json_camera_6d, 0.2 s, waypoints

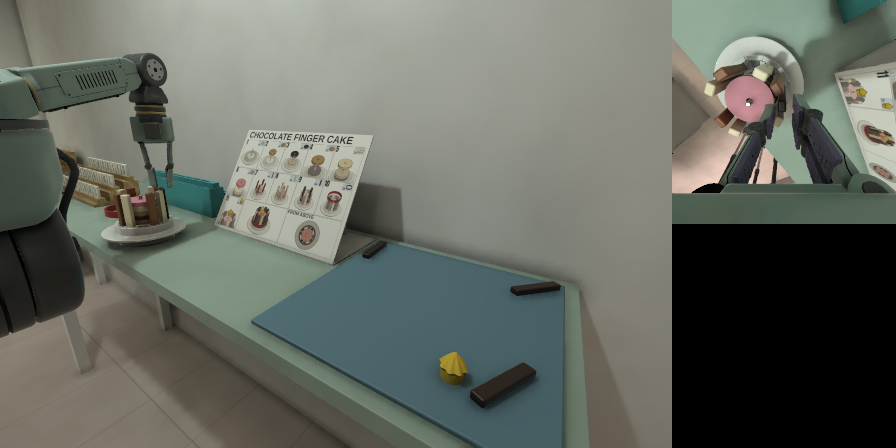R -434 -111 772, -2 95 32, 91 -12 40, 22. Base. Camera 295, 2 -95 -32
{"arm": {"position": [-0.434, -0.111, 0.772], "rotation": [-0.418, -0.296, 0.859, 0.908, -0.118, 0.401], "gripper": 0.022}, "base": [0.000, 0.000, 0.000]}

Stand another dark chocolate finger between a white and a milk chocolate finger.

{"arm": {"position": [-0.409, -0.116, 0.759], "rotation": [-0.262, -0.304, 0.916, 0.965, -0.065, 0.254], "gripper": 0.034}, "base": [0.000, 0.000, 0.000]}
